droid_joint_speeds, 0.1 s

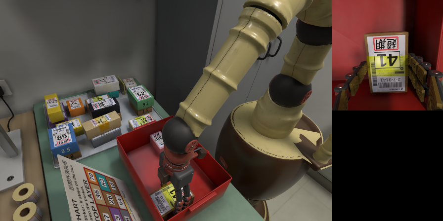R joints -15 7 38 97 0 37 2, 516 134 77, 0 0 -100, -23 97 0, 80. Torso joints 156. Base. Camera 657 395 672, -28 -71 -65, -94 33 5

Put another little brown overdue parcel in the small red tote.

[0.00, 0.06, 0.03, -0.03, -0.01, -0.04, 0.01, 0.29, 0.000, 0.000, 0.000, 0.00]
